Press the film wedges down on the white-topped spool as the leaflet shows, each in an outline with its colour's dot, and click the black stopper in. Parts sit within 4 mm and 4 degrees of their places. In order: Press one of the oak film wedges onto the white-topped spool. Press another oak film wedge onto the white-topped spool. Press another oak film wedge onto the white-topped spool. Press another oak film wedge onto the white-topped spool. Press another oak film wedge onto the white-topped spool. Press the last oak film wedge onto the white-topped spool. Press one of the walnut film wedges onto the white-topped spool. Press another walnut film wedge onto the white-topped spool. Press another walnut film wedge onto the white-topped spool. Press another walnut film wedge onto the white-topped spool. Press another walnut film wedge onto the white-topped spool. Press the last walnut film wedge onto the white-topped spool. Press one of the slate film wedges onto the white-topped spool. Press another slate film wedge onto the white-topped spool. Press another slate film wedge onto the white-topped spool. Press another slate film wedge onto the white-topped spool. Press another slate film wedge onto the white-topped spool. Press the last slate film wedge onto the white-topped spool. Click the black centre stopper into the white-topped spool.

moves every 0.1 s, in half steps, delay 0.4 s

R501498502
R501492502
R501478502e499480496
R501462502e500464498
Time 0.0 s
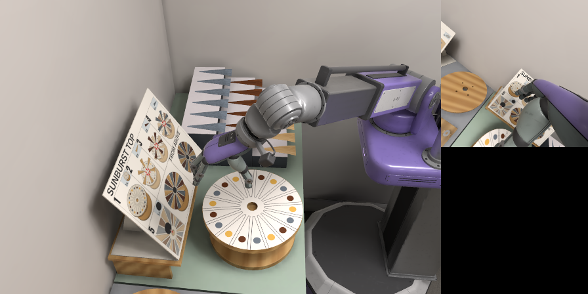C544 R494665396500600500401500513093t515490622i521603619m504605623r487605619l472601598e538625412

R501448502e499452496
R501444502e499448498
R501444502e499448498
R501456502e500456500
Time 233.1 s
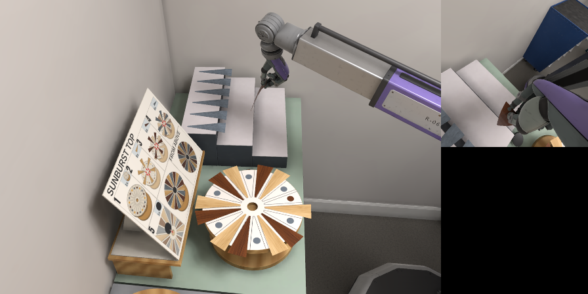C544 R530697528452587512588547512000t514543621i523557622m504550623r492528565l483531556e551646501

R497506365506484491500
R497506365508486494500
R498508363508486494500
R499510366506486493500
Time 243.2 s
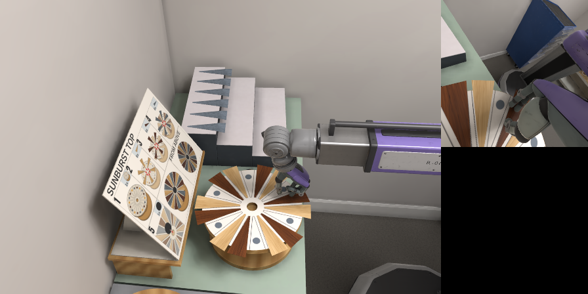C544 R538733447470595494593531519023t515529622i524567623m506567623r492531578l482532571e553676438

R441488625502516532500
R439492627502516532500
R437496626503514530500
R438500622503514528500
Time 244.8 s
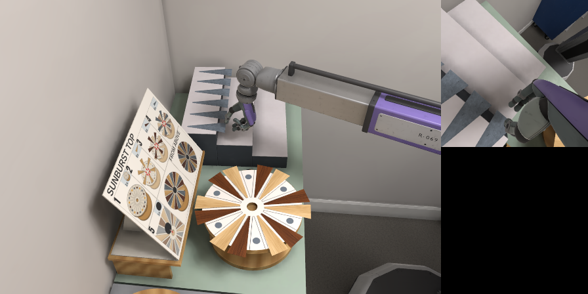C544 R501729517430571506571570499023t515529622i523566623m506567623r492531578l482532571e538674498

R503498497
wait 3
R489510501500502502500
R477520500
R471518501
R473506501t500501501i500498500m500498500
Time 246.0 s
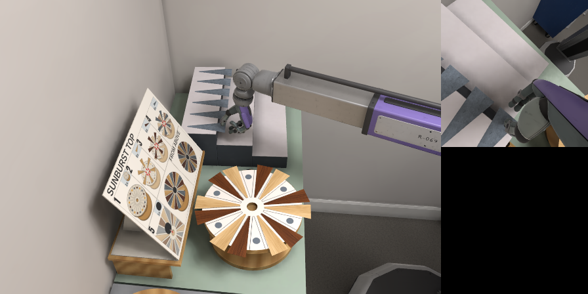C544 R497732517429570507571571498023t515529622i523566623m506567623r492531578l482532571e535676498

Rt500503499i500499500m500499500
Rt501510497i499495499m500496498r501499496l501499498
Rt500502500i500498500m500498500r501500500l501500501
Rt500501501i500496499m500497501l501500501
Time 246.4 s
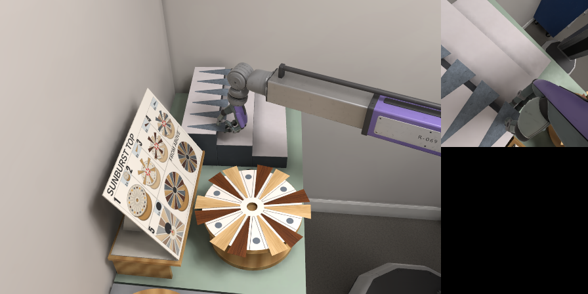C544 R493731517429570507571571498017t515532622i523563623m506564623r491531578l482532570e531676499

Rt499500501i501496499m500497501
Rt500503500m500496500
Rt500504500i500501500m500495500
Ri500499500m500495500
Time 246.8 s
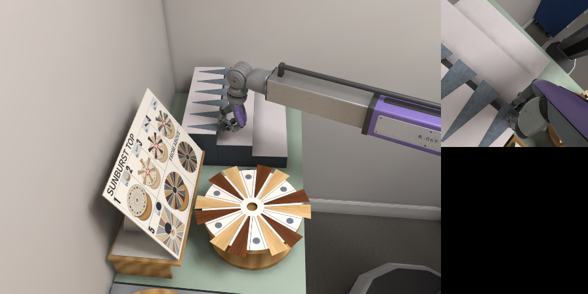C544 R493730517429570507570571498007t516538620i523559622m506560622r492531577l482532569e531675499

Rt500503501i500502501m500495500
Rt500499501m500497500
Rt500499500i500499500
Ri500495499m500499499
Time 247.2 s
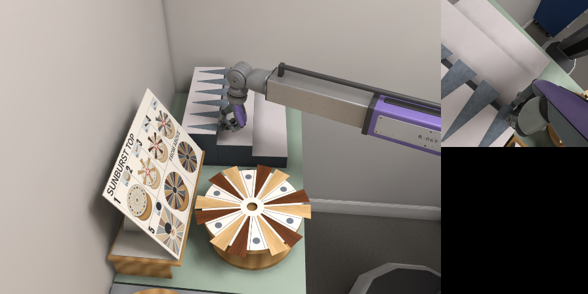C544 R493730517429570507570571498002t515539621i524556621m506556623r492532578l482532570e531675499

hold
Rt500505499i500499500m500497499
Rt501510497i499499500m499494498r500499497l501500498
Rt501515494i498496499m499492497r500499496l501499496
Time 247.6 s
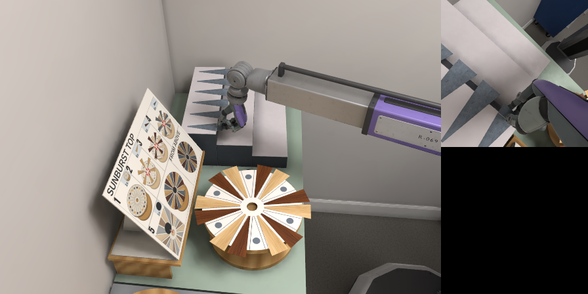C544 R493730517429570507570571498001t515539623i524557622m506553624r492532578l482532570e531675499

Rt502516493i498495498m499491495r500499496l502499496
Ri499495498m499490495r500499496l502499496
Rr500499496l501499496
Rr500499496l501499496
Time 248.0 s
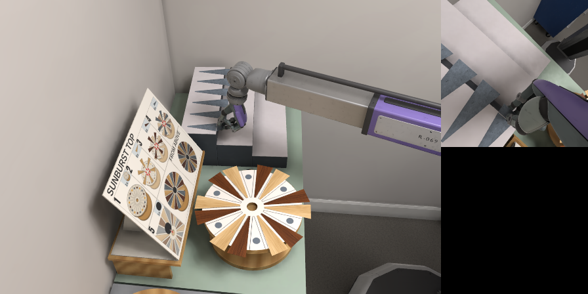C544 R493730517429570507570571498000t515540622i524554621m506552623r492531578l482532570e531675499

Rr500499496l501499496
Rr500499496l501500497
R500490500r500499496l500500498
R496478499500498500500t501515494r500499496l500500498
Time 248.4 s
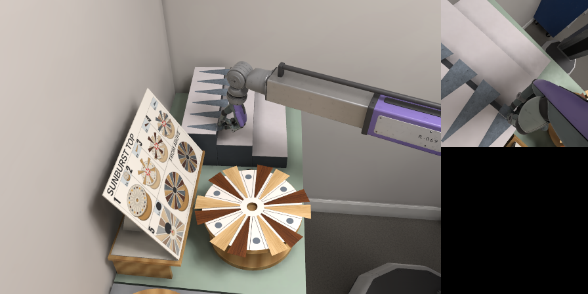C544 R493730517429570507570571498000t515541622i523553620m505551623r492530573l483531564e531675499

R490464499m500490495r500499496l500501498
R484452500
R477442500
R477434502r499501498l500500499
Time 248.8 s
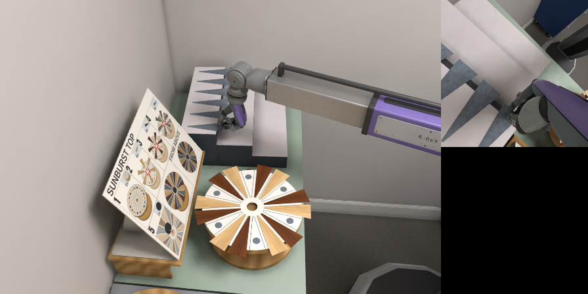C544 R493729517429570507570571498000t515541622i523553620m505551623r492529569l484530560e531674499

R481428501
R481428501
R489424501t501513494i499494498m500488494r500500498
R500422500
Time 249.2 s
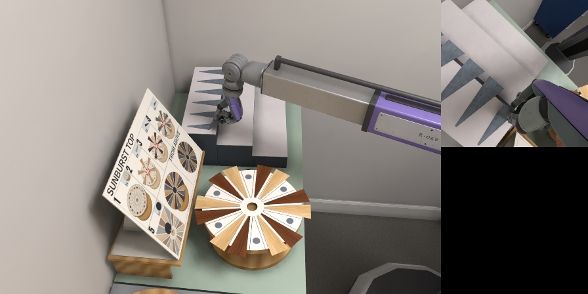C544 R489722518430571506571571499000t515542622i523553621m505552624r492528566l483531557e527667499

R504438499
R504466499m497492495
hold
hold
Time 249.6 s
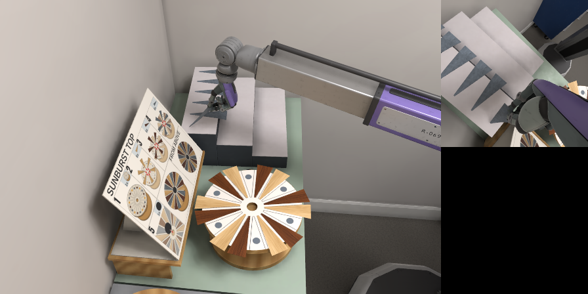C544 R485707518429571506571571499000t516542622i523554621m507551623r492529565l483531556e523655500

hold
hold
R518494470500496498500
R535492437501490494500
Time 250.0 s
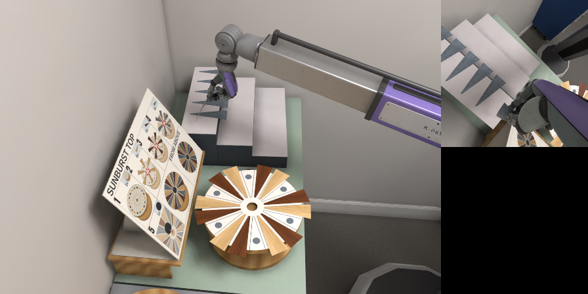C544 R486699518429571506571571499000t516541622i524554621m507551623r492528564l483531556e523648500

R552488402502480490500
R560488385503472486500
R565488376504466483500
R565490374505462479500
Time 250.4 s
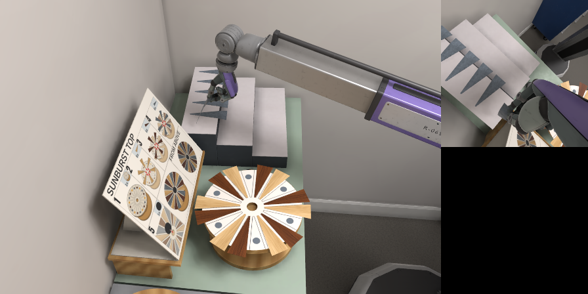C544 R487699516430571506571571500000t516541622i524554621m506551623r492528564l483531556e524648498

R565494374507460479500
R567496375507458479500
R567500375509458482500
R567504377509462482500
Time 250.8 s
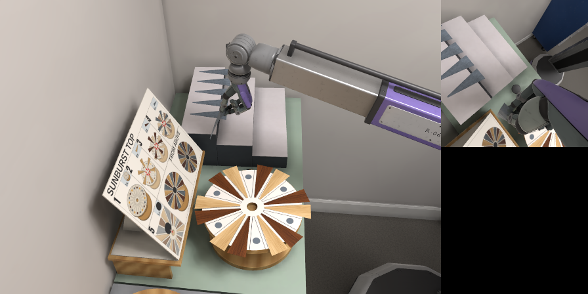C544 R498697495436576496575564514000t516541622i524554621m506551623r492528564l483531556e532646479

R567512383510466484500
R564522395509470488500
R555536421506478491500
R545544452501488494500
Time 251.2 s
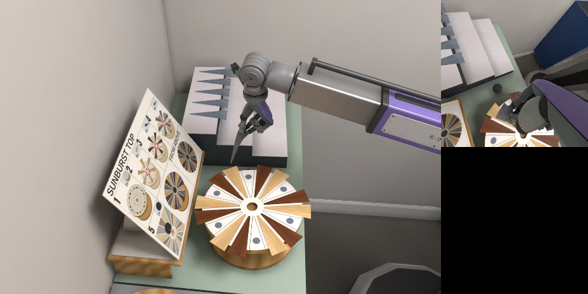C544 R511697469449585485576552539000t516541622i524554621m506551623r492528564l483531556e541646456

R537546485
R537544509
R538538522500500500500
R541534527
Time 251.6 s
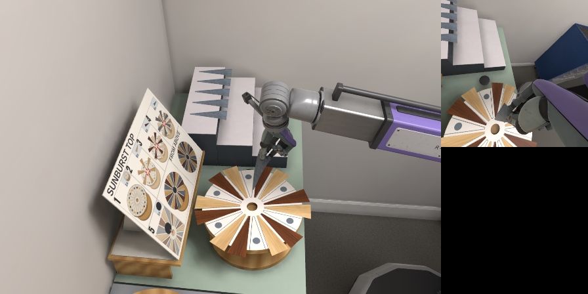C544 R524702448460590482570543557000t516541622i524554621m506551623r492528564l483531556e551650435

R541534525
R535530523
R527524517t499514494
R518516511
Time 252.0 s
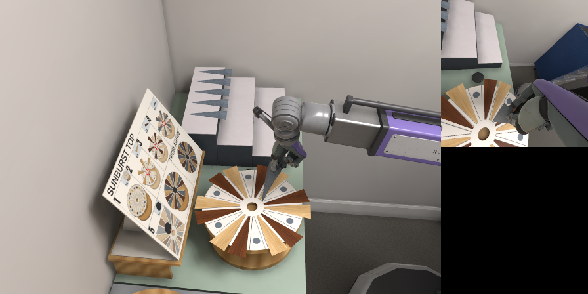C544 R532711447462590481569542559000t516541622i524554621m506551623r492528564l483531556e559658435

R511508507
hold
hold
hold
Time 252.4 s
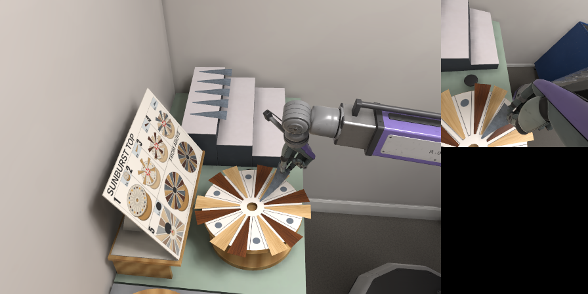C544 R538717452462590481569542559000t515541622i524554621m506551623r492528564l483531556e565664438

R509508504500498500500
R519520507502496500500
R522526510502496500500
R520526511
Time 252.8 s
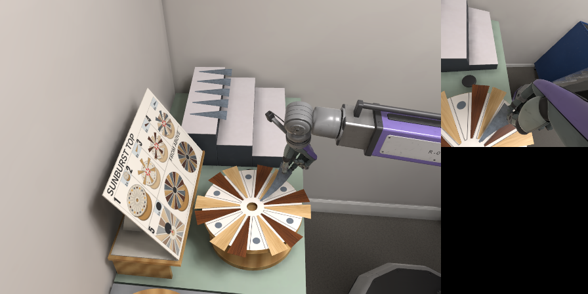C544 R540719453462590481569542559000t515541622i524554621m506551623r492528564l483531556e566665439

R516528510
R514532510
R511534507
R509536506
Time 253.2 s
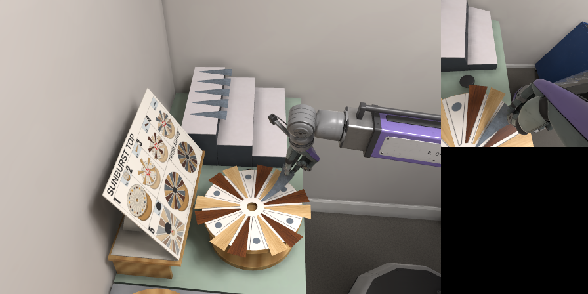C544 R542722454462590481568541560000t515541622i524554621m506551623r492528564l483531556e569667439

R511536505
R511532507t500510496i499496499m499493497
R507520504t500504499i500499500m500498499r500500499
R503508503t500499500i500501500m500501500r500499500
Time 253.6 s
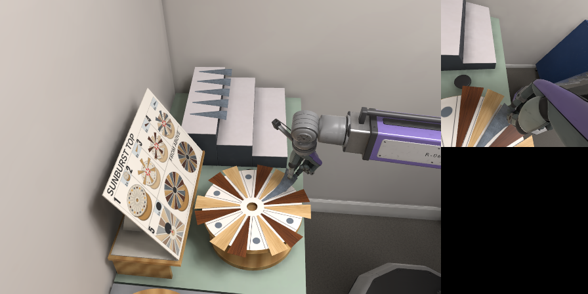C544 R545729455462590481568541560000t515541622i524554621m506551623r492528564l483531556e572673440

Rr499500500
Rt500499500i500501500m500501500r500501500
Ri500501500m500501500r500501500
Rt500497500i500503501m500503500
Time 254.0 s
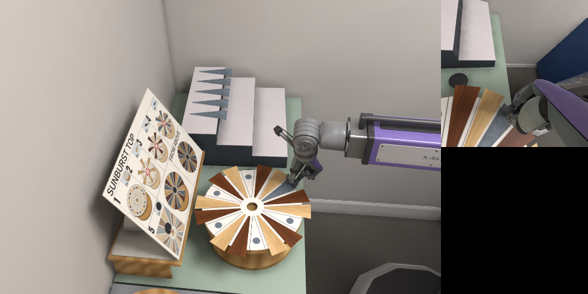C544 R546735456462590481568541560000t515541622i524554621m506551623r492528564l483531556e573678441

Rt500494499i500507501m500510499r500500503l500500503
Rt500491500i500510501m500516499l500500508
Rt500492500i500511501m500516499r499502509l500500506
Ri500509500m500506500l500501509
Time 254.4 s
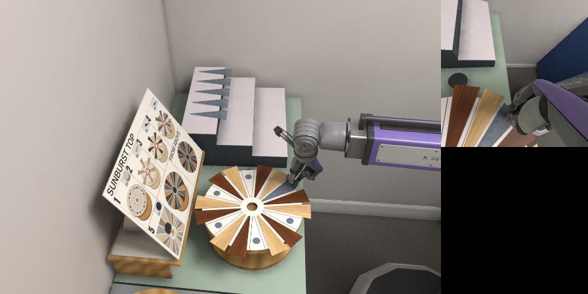C544 R546735456462591481568541560000t515539622i524555621m506553623r492529565l483531556e573678441

Rm500499501r500501505
R502502500r500501503l500501505
R505516503i500499500r500501503l500502504
R507530504i500496500m500499500l500501502
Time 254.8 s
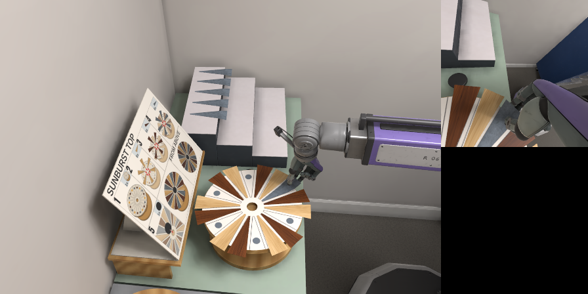C544 R546735456462591481568541560020t515531622i524565623m506567622r492529570l483530562e573678441

R505524503l500501502
R505508503498500500500
R514496512495504497500i500499500
R524486520491510494500
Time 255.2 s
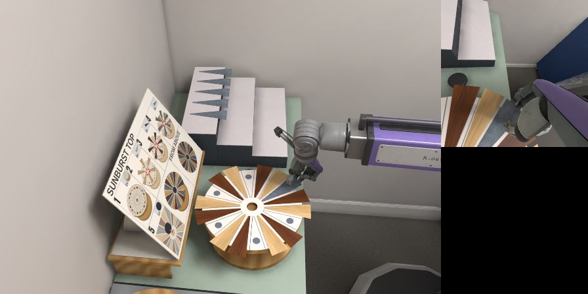C544 R547736456462590481568541560025t515529622i524570623m506567623r492531577l482532569e574679441

R520462519490508491500
R508442510490504491500
R496440499
R485450492
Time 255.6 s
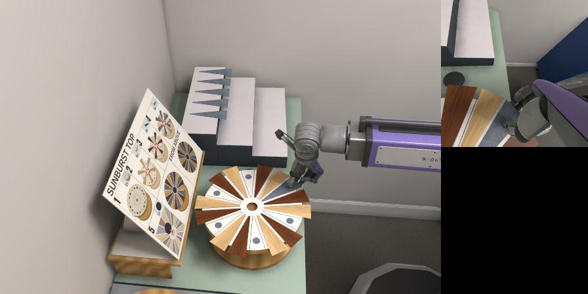C544 R548739458463590480569542559024t515528622i524566623m506566623r492532578l482532570e575681443

R464468478
R441486464
R422504451498506500500
R415516445498514500500
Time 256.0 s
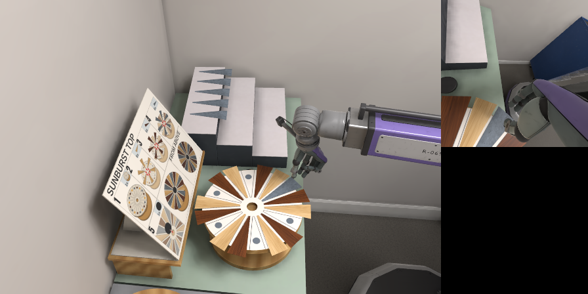C544 R550730460466591476573542554023t515529622i524566623m506566623r492532578l482532570e573673447

R414526449500512502500
R418532456
R439536472
R460536486
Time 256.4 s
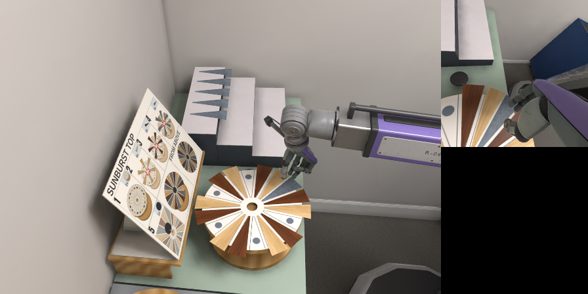C544 R540726453466591476574541553023t515529622i524566623m506566623r492532578l482532570e563670442

R483524496
R500506502
R524492512
R542484521
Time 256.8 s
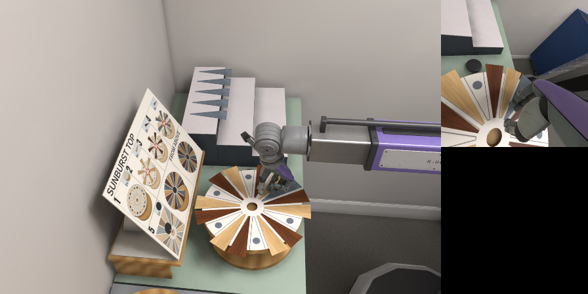C544 R523733444465591478577541549023t515529622i524566623m506566623r492532578l482532570e547675436

R539494518
R520510509
R505514503
R505504503
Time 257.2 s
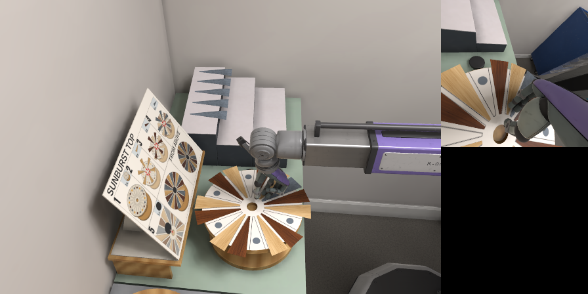C544 R522735444465591478577542549021t515529622i524565623m506565623r492532578l482532570e546677436

R521492507
R538484514i500503501m500502501
R536492513
R516510508
